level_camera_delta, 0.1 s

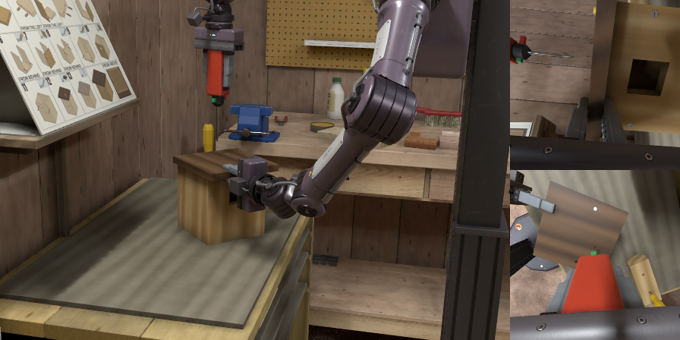R -81 219 1624, -1 100 1, -86 -1 52, 42. L -49 410 1500, -54 0 84, 0 100 0, 15. Base. Camera 595, 1 26 97, 100 -2 0

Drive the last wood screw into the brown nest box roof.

R534502545500501500490 L500500501501500500485 B500500500
